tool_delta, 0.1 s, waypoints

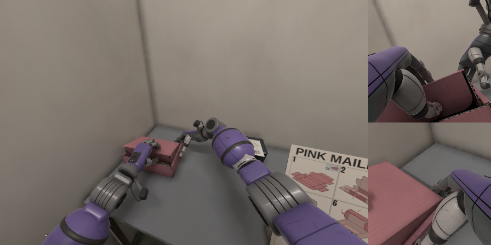R -32 427 449, -63 70 -34, -27 21 94, 96, tips 15 -12 123, 21 106 124, 4 107 125, -13 107 122. L -116 386 381, 32 65 69, -6 74 -67, 32, tips 15 -22 124, 21 -69 125, 4 -70 126, -12 -72 122. Base. Head 9 31. Camera 493, 0 52 85, 100 0 0

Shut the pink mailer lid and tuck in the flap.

R499500500t500500501i501500500m500500500r500500500 L499503502501500500497t500497500i500501500m501504499r500499500 B500500500 E501500
